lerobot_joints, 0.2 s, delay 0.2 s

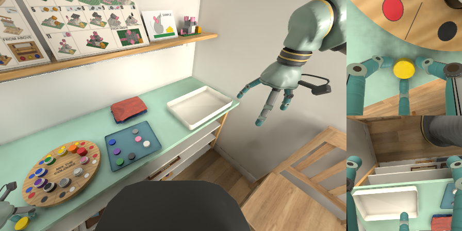R joints 110 56 -82 108 -125 141 91, 423 -305 1114, 0 0 -100, 0 100 0, 142, tips 0 -82 147, 71 41 147, -71 41 147. L joints 76 114 -111 121 -122 68 -62, 156 554 795, 0 0 -100, 60 -80 0, 44, tips 0 30 147, 26 -15 146, -26 -15 146. Torso joints 341. Base. Camera 106 0 1380, 72 -1 -69, -1 -100 0
{"right_j1.pos": 110.4, "right_j2.pos": 56.3, "right_j3.pos": -82.2, "right_j4.pos": 107.9, "right_j5.pos": -125.5, "right_j6.pos": 141.2, "right_j7.pos": 90.9, "right_grip.pos": 100, "right_thumb_x.pos": 0.0, "right_thumb_y.pos": -81.8, "right_thumb_z.pos": 146.7, "right_index_x.pos": 70.7, "right_index_y.pos": 40.8, "right_index_z.pos": 146.7, "right_middle_x.pos": -70.7, "right_middle_y.pos": 40.8, "right_middle_z.pos": 146.7, "left_j1.pos": 76.1, "left_j2.pos": 113.8, "left_j3.pos": -111.1, "left_j4.pos": 120.5, "left_j5.pos": -122.3, "left_j6.pos": 68.0, "left_j7.pos": -62.5, "left_grip.pos": 31, "left_thumb_x.pos": 0.0, "left_thumb_y.pos": 30.2, "left_thumb_z.pos": 146.6, "left_index_x.pos": 25.8, "left_index_y.pos": -15.0, "left_index_z.pos": 146.3, "left_middle_x.pos": -25.8, "left_middle_y.pos": -15.1, "left_middle_z.pos": 146.3, "t1.pos": 341.4, "forward.pos": 0.0, "left.pos": 0.0, "turn_left.pos": 0.0}

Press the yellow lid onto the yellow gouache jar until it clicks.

{"right_j1.pos": 110.4, "right_j2.pos": 56.3, "right_j3.pos": -82.2, "right_j4.pos": 107.9, "right_j5.pos": -125.5, "right_j6.pos": 141.2, "right_j7.pos": 90.9, "right_grip.pos": 100, "right_thumb_x.pos": 0.0, "right_thumb_y.pos": -81.8, "right_thumb_z.pos": 146.7, "right_index_x.pos": 70.7, "right_index_y.pos": 40.8, "right_index_z.pos": 146.8, "right_middle_x.pos": -70.7, "right_middle_y.pos": 40.8, "right_middle_z.pos": 146.8, "left_j1.pos": 76.1, "left_j2.pos": 113.7, "left_j3.pos": -111.3, "left_j4.pos": 120.4, "left_j5.pos": -122.3, "left_j6.pos": 67.8, "left_j7.pos": -62.4, "left_grip.pos": 13, "left_thumb_x.pos": 0.0, "left_thumb_y.pos": 23.8, "left_thumb_z.pos": 144.6, "left_index_x.pos": 18.5, "left_index_y.pos": -10.8, "left_index_z.pos": 144.3, "left_middle_x.pos": -18.6, "left_middle_y.pos": -10.2, "left_middle_z.pos": 144.3, "t1.pos": 341.3, "forward.pos": 0.0, "left.pos": 0.0, "turn_left.pos": 0.0}
